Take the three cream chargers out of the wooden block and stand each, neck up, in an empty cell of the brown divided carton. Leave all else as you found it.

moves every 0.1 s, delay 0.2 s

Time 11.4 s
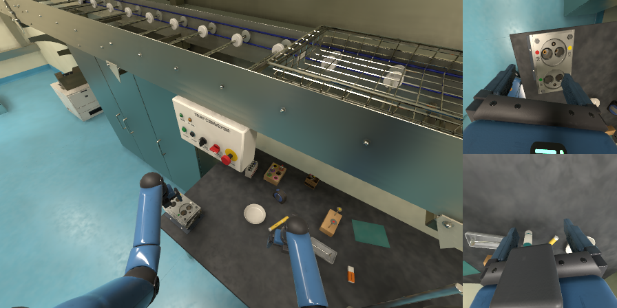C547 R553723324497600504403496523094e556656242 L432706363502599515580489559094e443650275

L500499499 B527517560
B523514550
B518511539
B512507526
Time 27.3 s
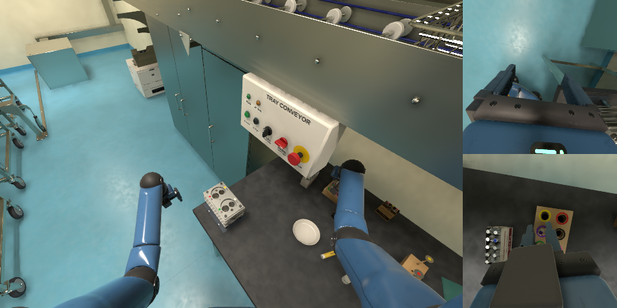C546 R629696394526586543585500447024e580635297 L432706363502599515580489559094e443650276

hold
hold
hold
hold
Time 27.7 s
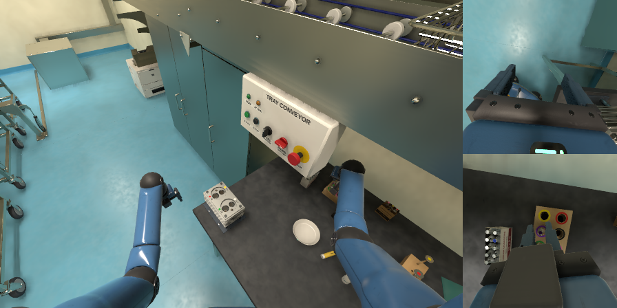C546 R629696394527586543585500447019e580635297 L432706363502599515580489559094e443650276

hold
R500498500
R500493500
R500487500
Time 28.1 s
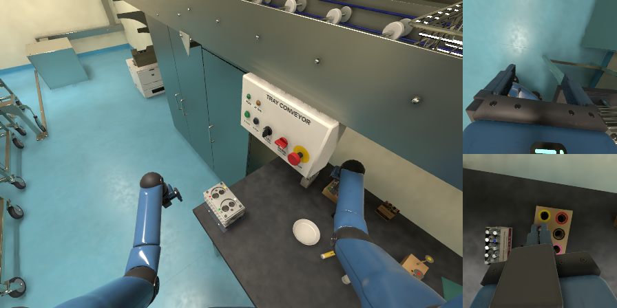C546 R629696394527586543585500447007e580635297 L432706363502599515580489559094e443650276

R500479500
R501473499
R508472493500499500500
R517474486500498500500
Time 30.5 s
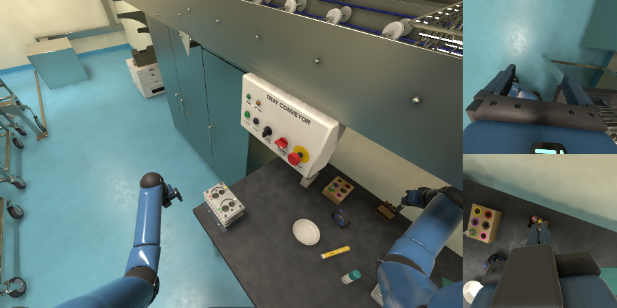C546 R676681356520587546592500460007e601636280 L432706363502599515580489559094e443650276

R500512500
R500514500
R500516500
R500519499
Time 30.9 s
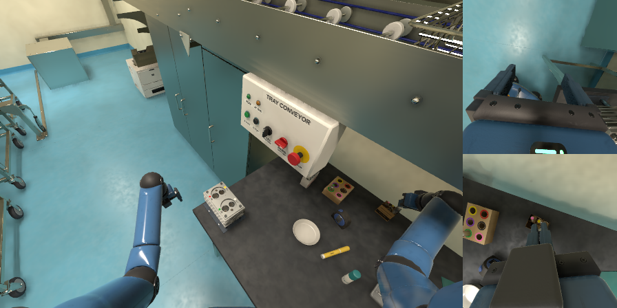C546 R676687356520586547592501460007e601636279 L432706363502599515580489559094e443650276

R500521499
R500517500
R500511500
R499506500
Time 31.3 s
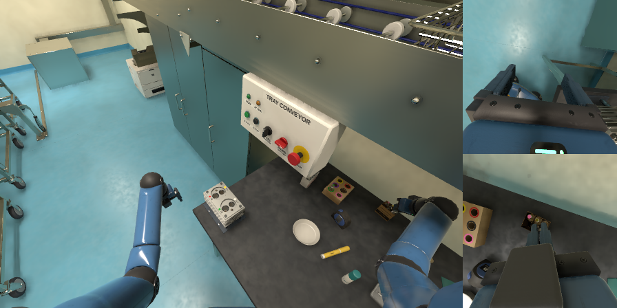C546 R676696356520586547592501460007e601636280 L432706363502599515580489559094e443650276

hold
hold
hold
R500499500500500500510
R500499500500500500509
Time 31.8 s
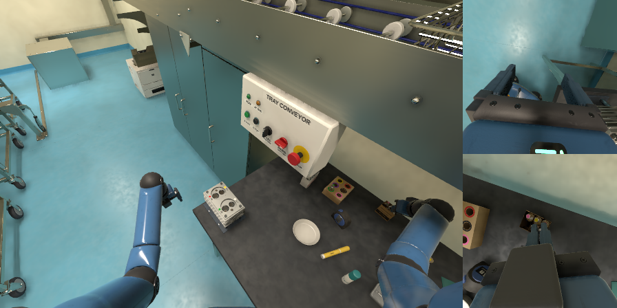C546 R676697356520586547592500460007e601635280 L432706363502599515580489559094e443650276

hold
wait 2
R500500499
R500497499
R500491500
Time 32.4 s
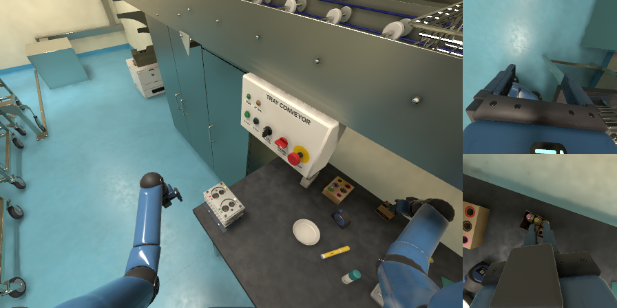C546 R676697356520586547592500460016e601635280 L432706363502599515580489559094e443650276

R496486503
R487483508
R476484514499501500509
R465488520499503500500
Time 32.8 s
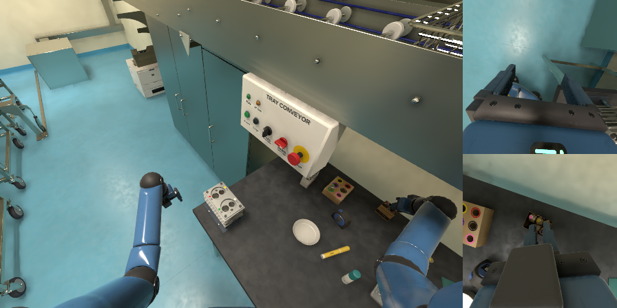C546 R673692357520586547592500460016e599637280 L432705363502599515580489559094e443650276

R459492525499503500500
R457495526499503501500
R458497525500503501500
R458500525499503500500
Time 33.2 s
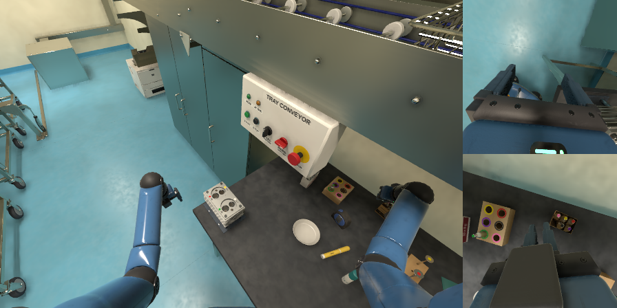C546 R656687367522587544590500456025e590641282 L432706363502599515580489559094e443650276

R458501525499502500500
R457503525500502501500
R458505525500503501500
R460506524499502500500
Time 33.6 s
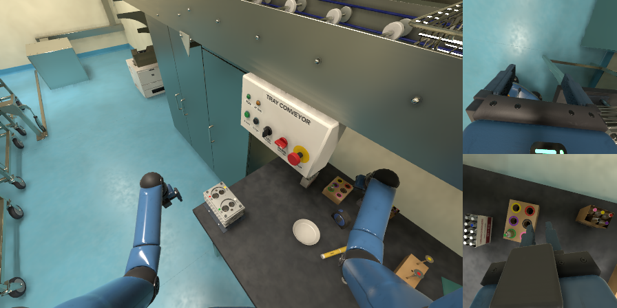C546 R637688378523587543588500452025e581642286 L432706363502599515580489559094e443650276

R467506520499501500500
R477507513500501500500
R488505507
R496503502
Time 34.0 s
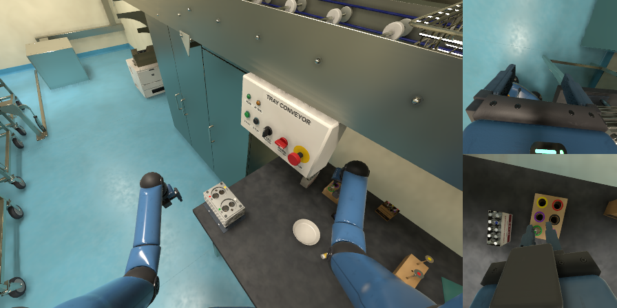C547 R623691387525588541586499449025e576641290 L432706363502599515580489559094e443650276

hold
hold
hold
hold
R500504500500500501500
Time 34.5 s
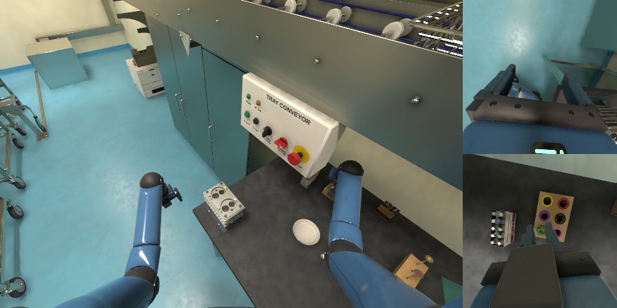C546 R622692388525588541586500449025e575641290 L432706363502599515580489559094e443650276

R499509501
R500510501
R500509500
R500505500
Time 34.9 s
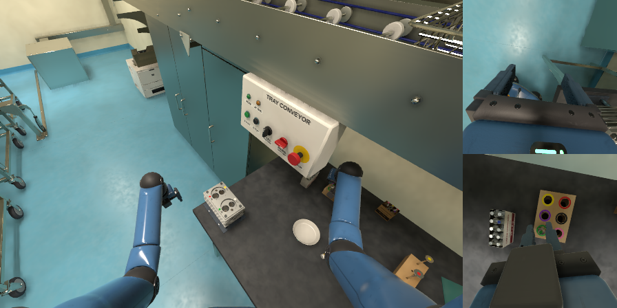C546 R621695388524588541586500449025e576641291 L432706363502599515580489559094e443650276

hold
hold
R500500499500501500475
hold
R500500500500500500500
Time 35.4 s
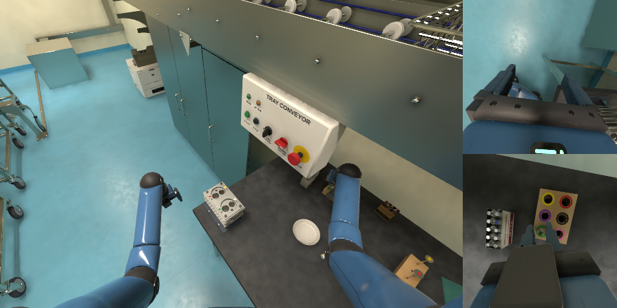C546 R622696388524588541586500449025e576641291 L432706363502599515580489559094e443650276

hold
hold
hold
R500498500
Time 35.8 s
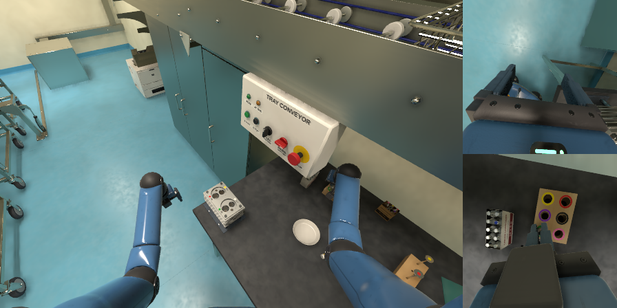C546 R622697388524588541586500449007e576641291 L432706363502599515580489559094e443650276

R500493500
R500487500
R500480500
R501474499
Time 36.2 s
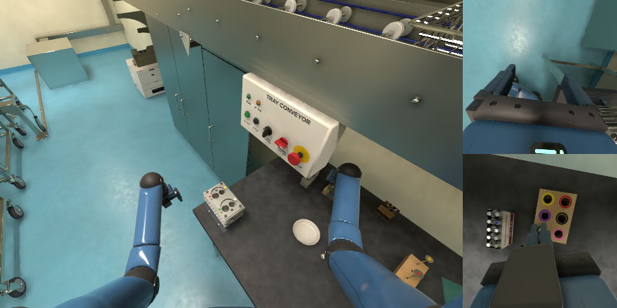C546 R622695388524588541586500449007e576641290 L432706363502599515580489559094e443650276

R510471494500499500500
R522471489500497500500
R534477484500496500500
R542485480500495500500
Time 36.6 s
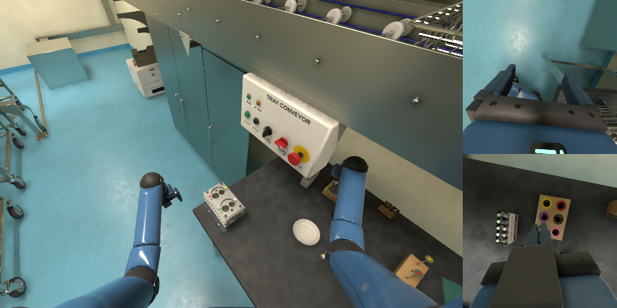C546 R625683386524588542587500450007e578641290 L432706363502599515580489559094e443650276

R545491477500495500500
R546495477500495500500
R546498477500495500500
R545500477500495500500
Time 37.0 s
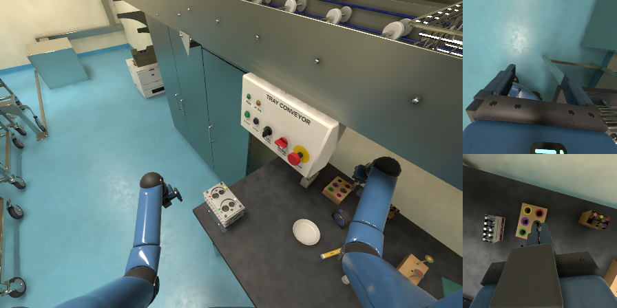C546 R643677377520588543590500457007e587639287 L432706363502599515580489559094e443650276

R544504477500496500500
R542506479500496499500
R531507485
R519506490500499500500
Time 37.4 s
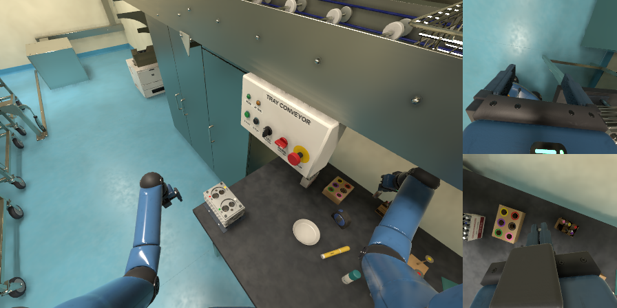C546 R663678368517588545593501464007e598635285 L432706363502599515580489559094e443650276

R509503495
hold
hold
hold
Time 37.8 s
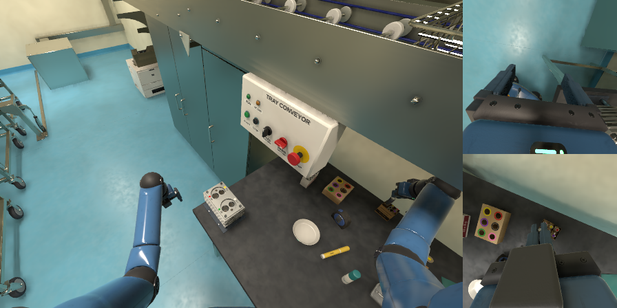C546 R671680364516588545594500465007e601633285 L432706363502599515580489559094e443650276

hold
R499505500
R499509501
R500511501
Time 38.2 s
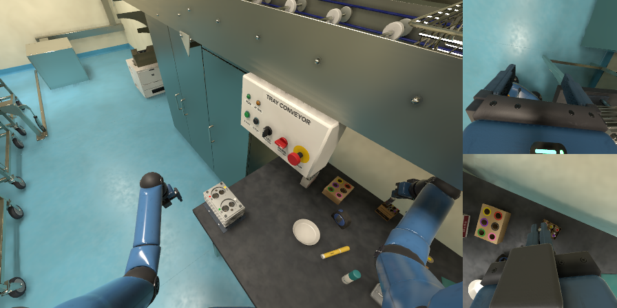C546 R671681364516588545594500465007e601633285 L432706363502599515580489559094e443650276

R500512500
R500513499
R499516499
R500519500
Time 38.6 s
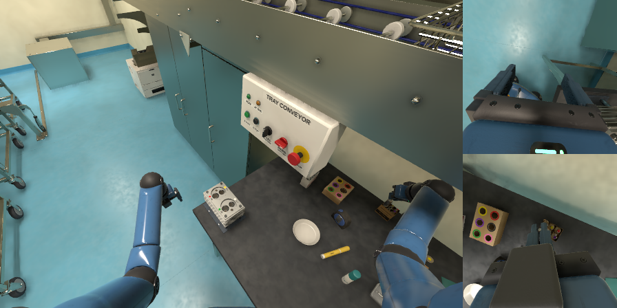C546 R671687364516588545594500465007e601633285 L432706363502599515580489559094e443650276

R500521500
R500518500
R500512500
R500505500
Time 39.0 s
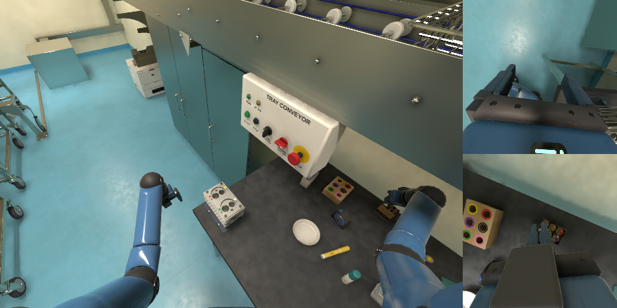C546 R670696364516588545594501465007e602632285 L432706363502599515580489559094e443650276

hold
hold
hold
R500500499499500500510
R500500499499500500509
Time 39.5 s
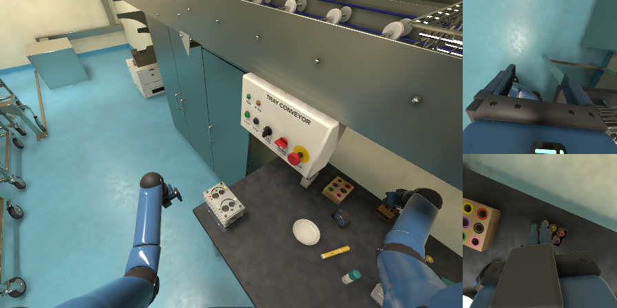C546 R671697364516588545594500465007e602632286 L432706363502599515580489559094e443650276

hold
hold
hold
hold
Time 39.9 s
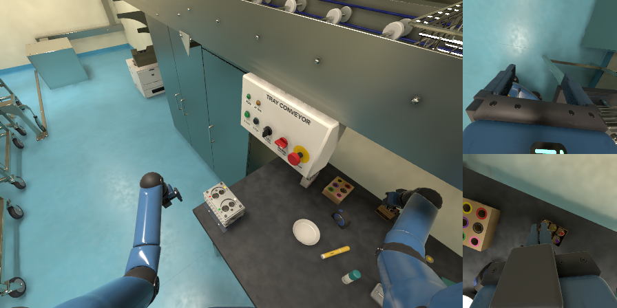C546 R671697364516588544594500465016e602632286 L432706363502599515580489559094e443650276

R500499500
R500494500
R499487500501500500540
R496479496501500500540
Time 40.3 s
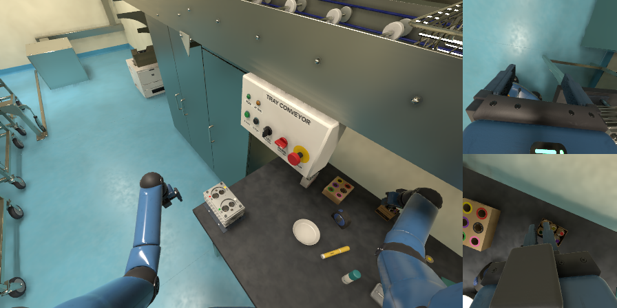C546 R671696364516588544594500465016e602632286 L432706363502599515580489559094e443650276

R492472492500500500540
R487467487500500500540
R483465483500500500540
R486473485500500500540
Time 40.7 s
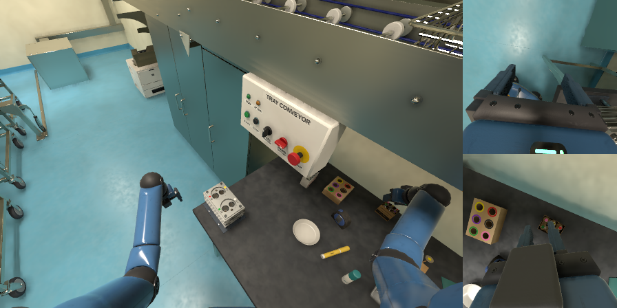C546 R667684361517588545594500465048e597637281 L432706363502599515580489559094e443650276

R491483491499500500532
R496492496499500501500
L500500500
hold
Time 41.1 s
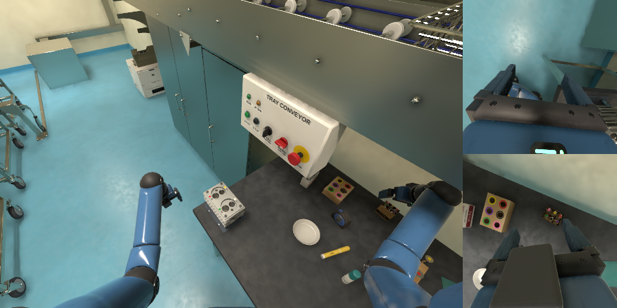C546 R663676356517588544594500465094e594640278 L432706364502599515580489559094e443650276

hold
hold
hold
hold
hold
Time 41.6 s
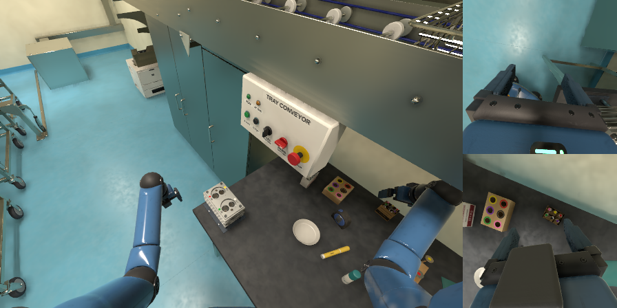C546 R663676356516588544594500465094e594640279 L432706363502599515580489559094e443650276

hold
hold
hold
hold
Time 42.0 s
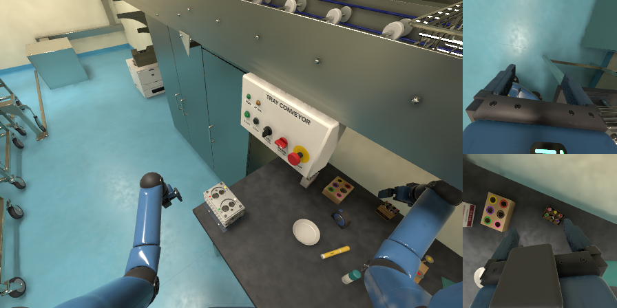C546 R663676356516588544594500465094e594640278 L432706363502599515580489559094e443650276

hold
hold
hold
hold
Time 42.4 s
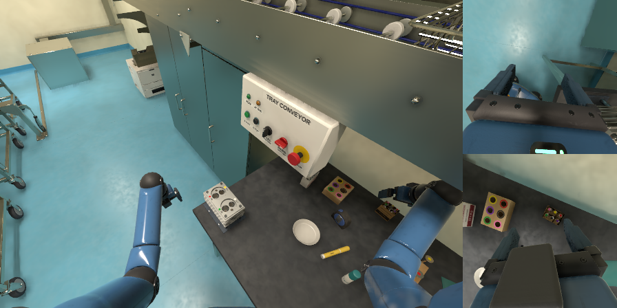C546 R663676356516588544594500465094e594640278 L432706363502599515580489559094e443650276

done
